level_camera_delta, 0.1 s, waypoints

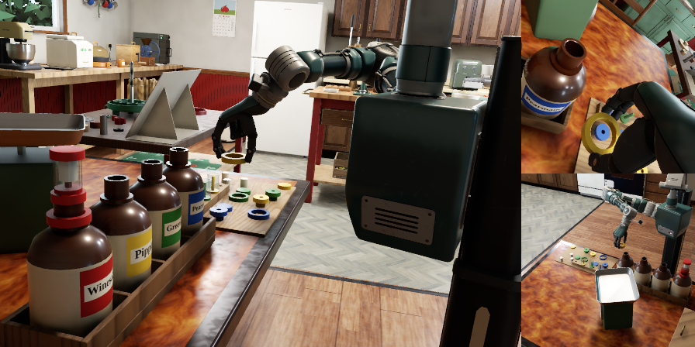R -41 235 1042, 1 100 1, -89 0 45, 52, tips 15 13 125, 24 80 126, 6 80 125, -10 42 58, -22 41 52. Base. Camera 1202, 2 25 97, 100 -7 0

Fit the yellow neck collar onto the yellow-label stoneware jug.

R460465436499482500486t500508499i500496500m500497499r500500500l501499501 B500501500
